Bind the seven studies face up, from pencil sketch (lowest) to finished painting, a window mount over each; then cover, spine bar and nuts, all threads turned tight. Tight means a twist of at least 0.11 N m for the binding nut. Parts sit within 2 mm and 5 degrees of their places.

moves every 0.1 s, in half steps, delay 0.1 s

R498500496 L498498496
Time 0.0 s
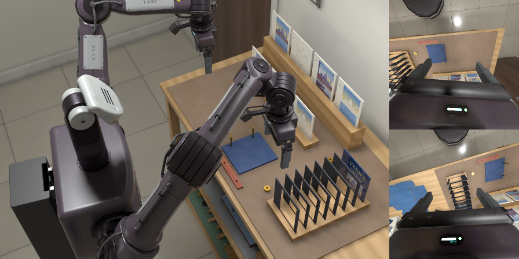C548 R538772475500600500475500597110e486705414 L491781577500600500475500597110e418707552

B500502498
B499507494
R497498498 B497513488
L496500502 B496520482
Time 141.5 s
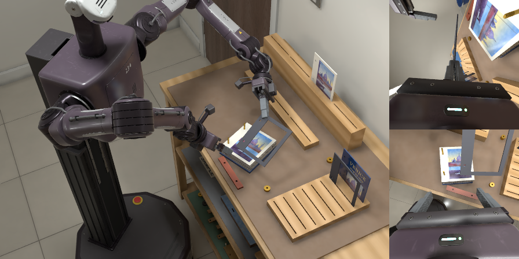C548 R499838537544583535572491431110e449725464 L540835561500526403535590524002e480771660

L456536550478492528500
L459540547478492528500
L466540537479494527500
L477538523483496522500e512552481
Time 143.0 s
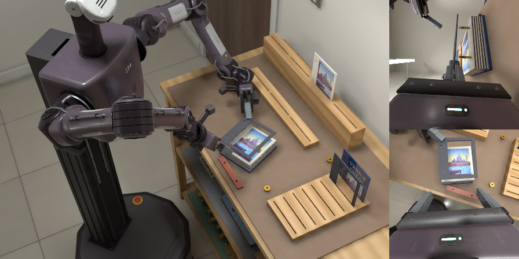C548 R499838537544583535572491431110e449725464 L529852575503502400504600502002e479784657

L497504498
L497508498
L498514499503500502500
L497518500506500505500
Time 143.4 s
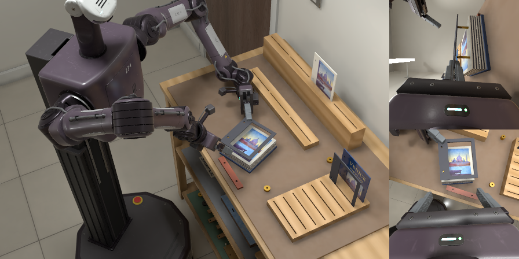C548 R499838537544583535572491431110e449725464 L529853575503502400503600502002e479785657

L497518500509500502500
L497520500510500500500
L498506499506500499500
hold
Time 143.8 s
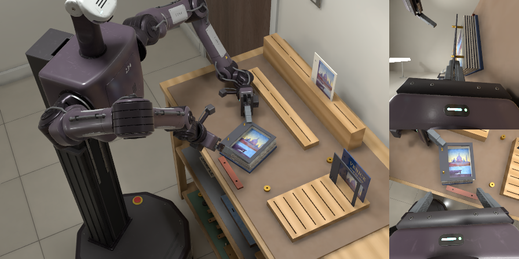C548 R499838537544583535572491431110e449725464 L529856575503506400501600506002e480785656

hold
L498502499503500500510
hold
hold
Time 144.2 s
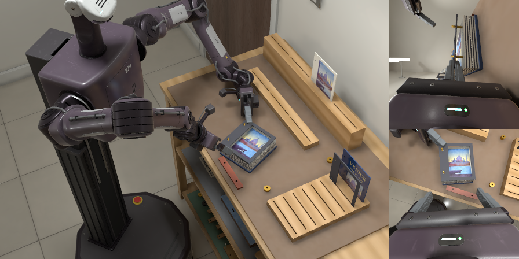C548 R499838537544583535572491431110e449725464 L529857575503507400500600507002e480785656

hold
hold
L496496502
L495498509501500498500
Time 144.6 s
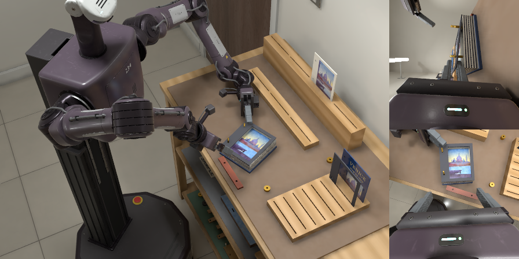C548 R499838537544583535572491431110e449725464 L529857575503507400500600507012e480785657

L496498528508500499500
L496496548516500499500
L495492559520500500500
L498484562521500499500
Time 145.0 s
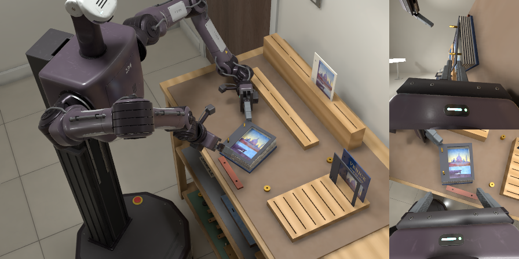C548 R499838537544583535572491431110e449725464 L529857581503513401501599514012e479780659

L510462553520504488500
L523442538518508476500
L535440530518510471500
L542448528518512471500
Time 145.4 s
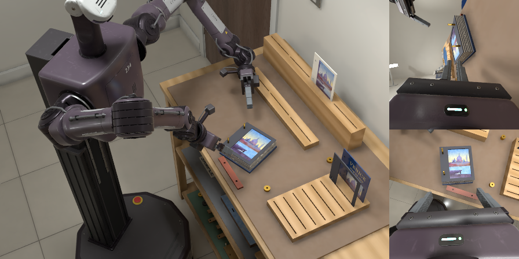C548 R499838537544583535572491431110e449725464 L531849592503528404510595528012e474766664

L549454528518512471500
L554454529518510471500
L554450529518510471500
L554448529519510469500
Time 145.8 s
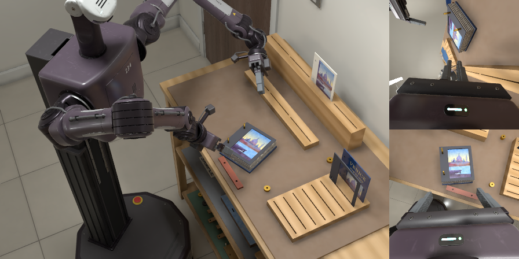C548 R499838537544583535572491431110e449725464 L542839599503540408534586538012e471760665

L552446528520510470500
L552446528519510472500
L554446529518510471500
L552444528518510471500
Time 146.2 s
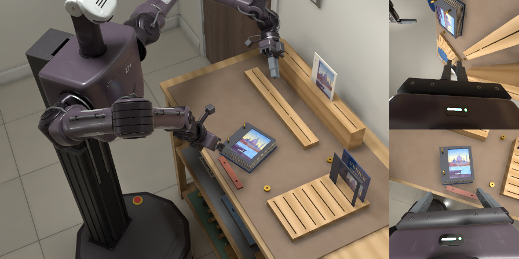C548 R499838537544583535572491431110e449725464 L555827606507551415555570546012e473760664

L547444524518510471500e552544469
L542448520519512472500e555524462
L539454515517512475500e553506460
L531464509514510478500e542490472
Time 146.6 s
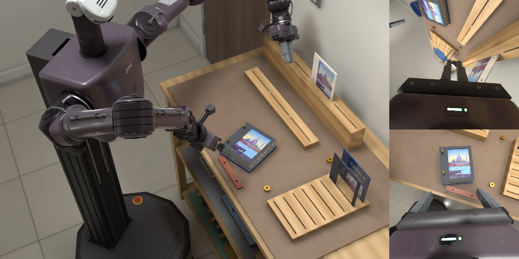C548 R499838537544583535572491431110e449725464 L568816612513560421572549550012e483768658

L533466510514508478500e531476476
L539468515517508475500e532470475
L548468517518510471500e537472468
L551476516518510471500e537472465
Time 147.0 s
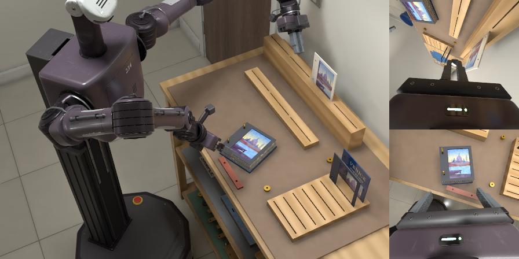C548 R499838537544583535572491431110e449725464 L576808615519566427582530548012e489764653

L549484515518510471500e531476466
L543498513517510475500e528478471
L534508511513508480500
L518502506507502488500
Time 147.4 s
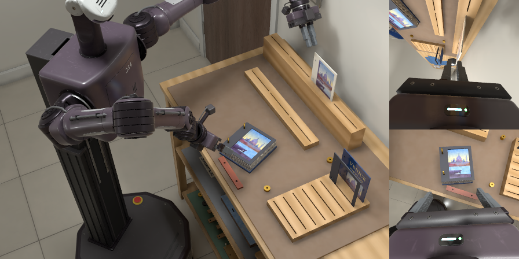C548 R499838537544583535572491431110e449725464 L588806619527570434590506543012e495758647

L500500500
L493500499
L494500498500500500500
L495498496
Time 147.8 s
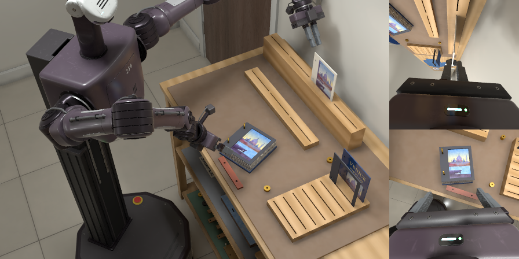C548 R499838537544583535572491431110e448725464 L591806620530571436591500542012e496758647

L495498496
hold
hold
hold
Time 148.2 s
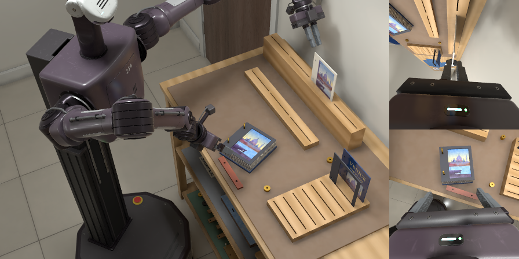C548 R499838537544583535572491431110e448725464 L591806620530571436591500542012e496758646

L492498497
L492498497
hold
hold
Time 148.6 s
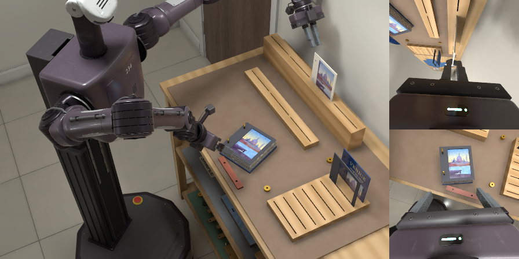C548 R499838537544583535572491431110e448725464 L590807620530571436591500542012e496758647

L501524483500500500504
L506550469e504516495
L505552474e505514496
L502536484e503510492
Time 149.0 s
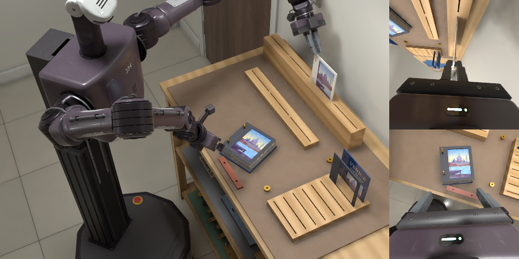C548 R499838537544583535572491431110e449725464 L592814616529571436591500542012e496760647

L498516493
L494502498
hold
hold
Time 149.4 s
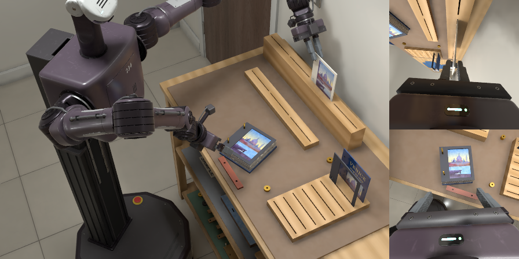C548 R499838537544583535572491431110e449725464 L592817615530571436591500542016e495761647

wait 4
L497496498
hold
hold
hold
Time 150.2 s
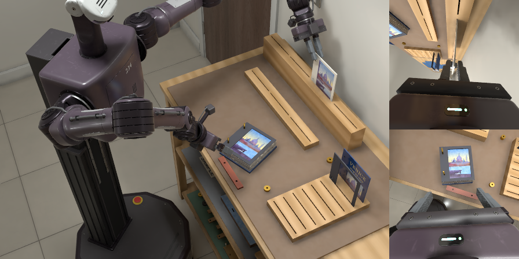C548 R499838537544583535572491431110e449725464 L593817615530571436591500542016e496761647

L494498498500502500484
hold
hold
hold
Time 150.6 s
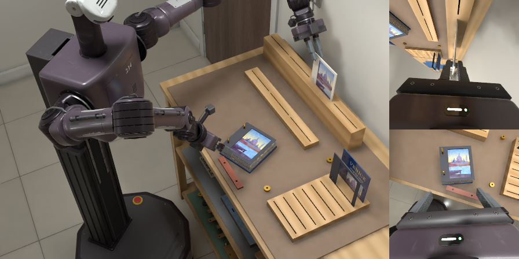C548 R499838537544583535572491431110e449725464 L592817615529571436591500541016e496761647

hold
hold
L496488499
L496472499
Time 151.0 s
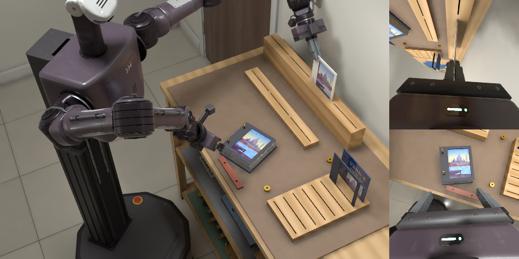C548 R499838537544583535572491431110e449725464 L592817615529571436591500541002e496761647

L497454498
L495442496
L485450491495498506500
L468474480485494519500
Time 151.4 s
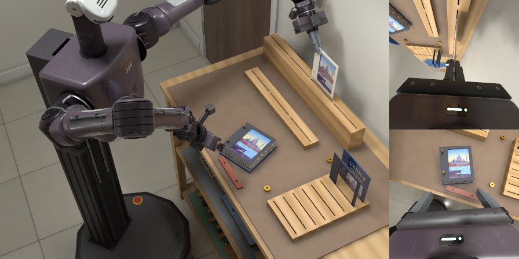C548 R499838537544583535572491431110e449725464 L592807615529571436591501542002e497758645

L452498470479492527500
L441514465477492530500
L434518461477492530500
L431522459477492530500
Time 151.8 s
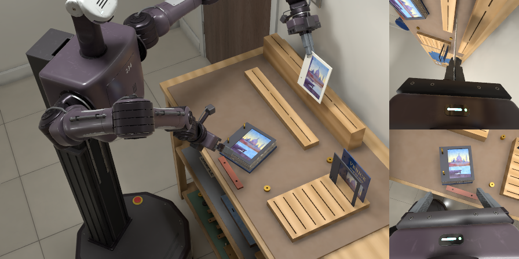C548 R499838537544583535572491431110e449725464 L583808608519565427585526545002e494760648

L431526459477492530500
L432530457478494531500
L433532458478494531500
L435534460477492530500
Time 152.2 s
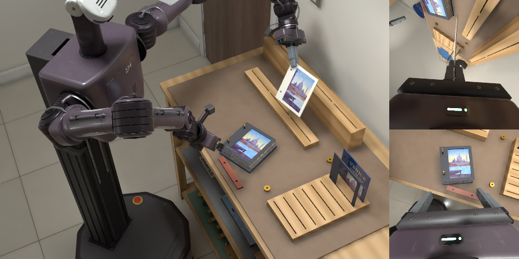C548 R499838537544583535572491431110e449725464 L570813601510557418575549544002e485764657

L437536461477492530500
L435536463477492530500
L437538464477492530500
L438538462478492528500
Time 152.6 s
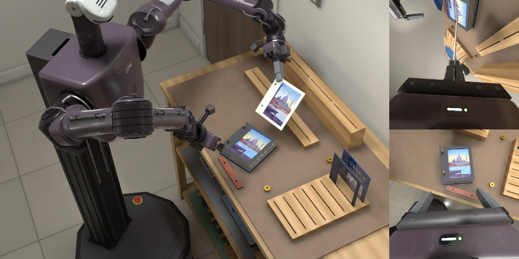C548 R499838537544583535572491431110e449725464 L555823591503542409556574536002e476764663

L440540463480490530500
L441540465478490531500
L443540466477492530500
L445540467477492530500
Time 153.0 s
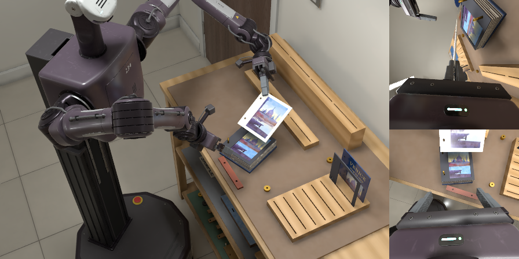C548 R499838537544583535572491431110e449725464 L542832583501527404535590526002e473764664

L447542467477492530500
L451546469477492530500
L458546475479492527500e536550473
L472544484483494522500e537552468
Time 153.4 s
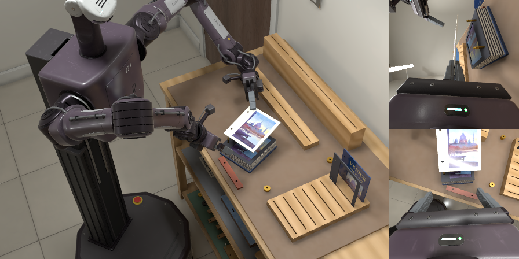C548 R499838537544583535572491431110e449725464 L531843577502511401511599511002e477770662

L486534489489496514500
L491526495
L496514499
L497508498498500499500
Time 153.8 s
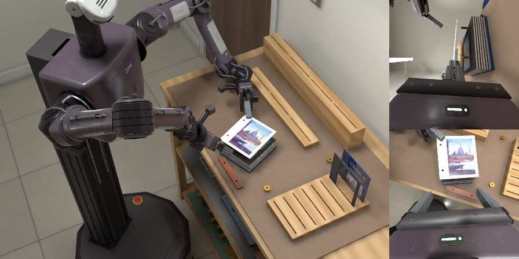C548 R499838537544583535572491431110e449725464 L528850575504504400502600504002e483779656

hold
L498498499
hold
hold
hold
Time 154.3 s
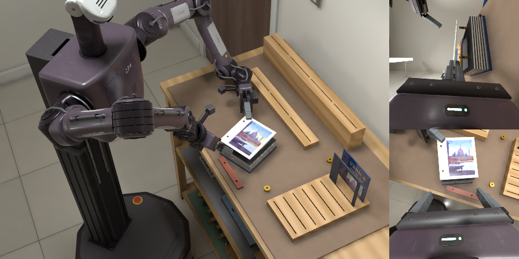C548 R499838537544583535572491431110e449725464 L528851575504504400502600504002e483781656

hold
hold
L498498499
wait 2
L498498499
L500500497
L498504499500502500500
L498508499
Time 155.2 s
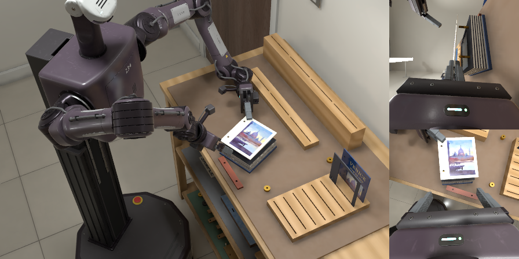C548 R499838537544583535572491431110e449725464 L529852575504504400502600504002e483782655

L497510498e497516498
L497510498e492514501
L497512500505498504500
L498512499509498505500
